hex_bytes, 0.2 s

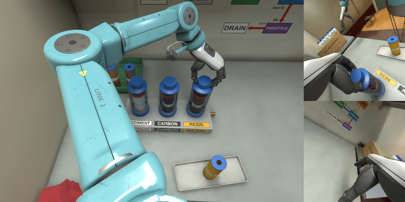R 513 413 138, 0 100 0, 53 0 85, 96, tips 15 -12 123, 21 106 124, 4 106 125. L 161 450 394, -1 100 0, -97 -1 26, 36, tips 15 -21 124, 21 -73 125, 4 -72 124. Base. Camera 671, -2 82 58, 100 2 0

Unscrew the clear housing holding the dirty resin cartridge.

8008008008008008000008008008008008008008008008007FE7FE7F38128023A4C657F982981A80D7F28017FC7F480E800800800
